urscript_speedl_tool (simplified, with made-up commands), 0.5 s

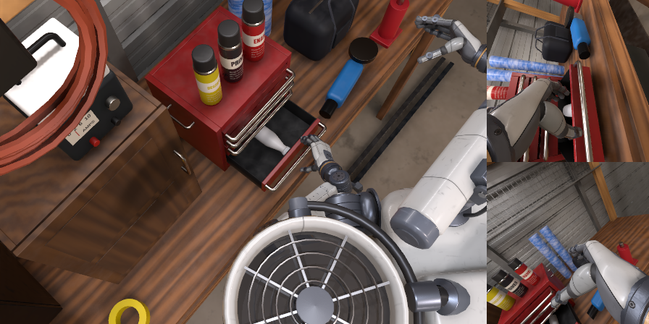R 434 898 684, -94 31 10, 8 -8 99, 96, tips 15 -12 123, 21 106 124, 4 106 125, -13 107 122, -28 104 102. L 170 1285 517, -57 79 24, -24 12 -96, 76, tips 15 -1 125, 21 -92 125, 4 -92 126, -13 -92 122, -28 -94 107. Camera 1432, -3 93 36, 100 3 0

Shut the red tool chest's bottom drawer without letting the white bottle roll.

right: speedl(in_tool([0.000, 0.000, 0.000, 0.00, 0.00, 0.00]), a=5)
right: rq_move(0)
right: set_thumb([0.000, 0.000, 0.000])
right: set_index([0.000, 0.000, 0.000])
right: set_middle([0.000, 0.000, 0.000])
right: set_ring([0.000, 0.000, 0.000])
right: set_little([0.000, 0.000, 0.000])
left: speedl(in_tool([0.131, 0.058, 0.024, -0.16, 0.08, -0.30]), a=5)
left: rq_move(52)
left: set_thumb([0.000, 0.000, 0.000])
left: set_index([0.000, 0.000, 0.000])
left: set_middle([0.000, 0.000, 0.000])
left: set_ring([0.000, 0.000, 0.000])
left: set_little([0.000, 0.000, 0.000])
